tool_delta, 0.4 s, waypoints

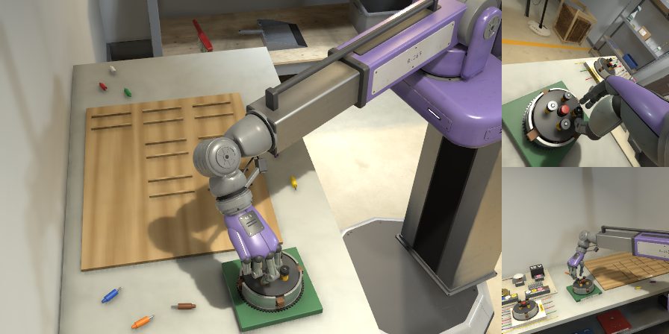R 22 888 711, 0 100 0, 60 0 -80, 29, tips 14 26 121, 24 69 123, 6 70 123, -9 32 78, -18 32 70. Base. Camera 1847, 0 67 74, 100 0 0

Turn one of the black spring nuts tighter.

R515470496500499573499t500499500i500500500m500500500r500500499l500500501 B500500500
